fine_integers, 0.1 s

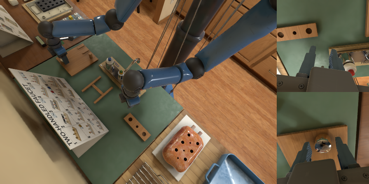R 432 -569 923, 0 0 -100, -23 -97 0, 54. L 489 -72 1037, 0 0 -100, -55 -83 0, 32. Base. Camera 715 16 1702, -41 -10 -91, -51 85 13
43240,-56854,92279,-31175,3671,47,5401,48924,-7156,103731,30057,-9095,12,3172,0,0,0

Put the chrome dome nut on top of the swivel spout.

43257,-56865,91396,-31191,3674,14,5401,48944,-7154,103714,30058,-9095,8,3172,16,6,2
